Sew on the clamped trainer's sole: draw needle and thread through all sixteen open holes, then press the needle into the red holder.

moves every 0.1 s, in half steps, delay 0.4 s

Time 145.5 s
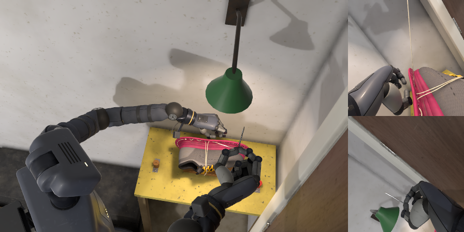C556 R537664338506496600600501494000t518539607i519551608m507545563r490543556l478542551e533733255 L551819433553584485417555513005t518468606i518438608m506456574r490460566l479461560e428808449

R495412446526500495500
R494412448525500496500
R496412449528502496500
R496412449528502496500
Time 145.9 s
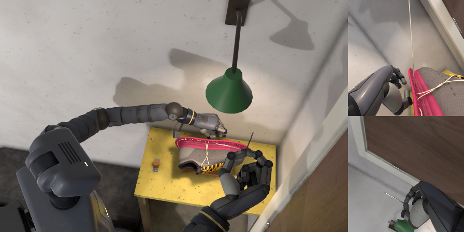C556 R536644326506477597600498494000t518539607i519551608m507545563r490543556l478542551e531728255 L551818433553584485417555514005t518468606i518438608m506456574r490460566l479461560e428808449

R496412449528500496500
R494412448529500494500e486464515
R496414449529500494500e483462512
R495418454526500495500
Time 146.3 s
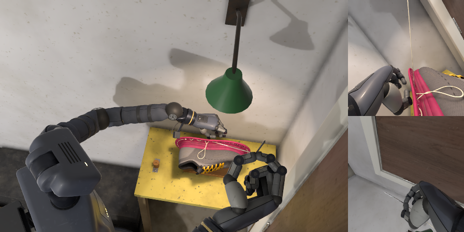C556 R536624315505458591600497493000t518539607i519551608m507545563r490543556l478542551e530721259 L551819433553584485417555513005t518468606i518438608m506456574r490460566l479461560e428808448

R496426459524500495500
R496444469520502497500
R498462479513502500500
R500482487507500500500
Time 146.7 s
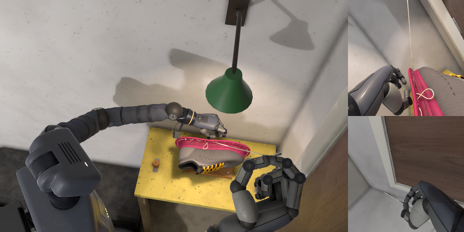C556 R535604303503440580600494493000t518539607i519551608m507545563r490543556l478542551e527713262 L551818433553584485417555514005t518468606i518438608m506456574r490460566l479461560e428808449

hold
hold
R502500501
hold
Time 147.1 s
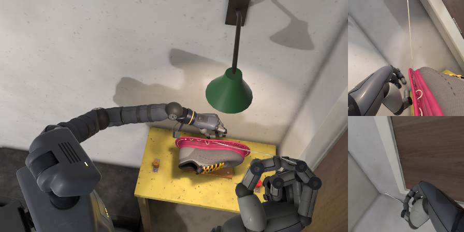C556 R534595298502433574599494492000t518539607i519551608m507545563r490543556l478542551e524708265 L551819433553583485417555513005t518468606i518438608m506456574r490460566l479461560e428808449

hold
hold
hold
hold
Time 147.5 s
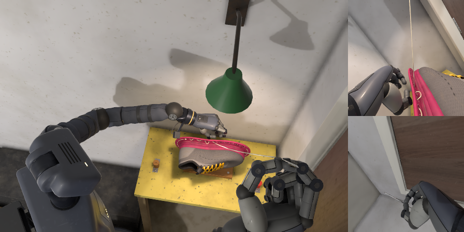C556 R534595298502432574599494492000t518539607i519551608m507545563r490543556l478542551e525708265 L551819433553584485417555514005t518468606i518438608m506456574r490460566l479461560e428808449

hold
hold
hold
hold
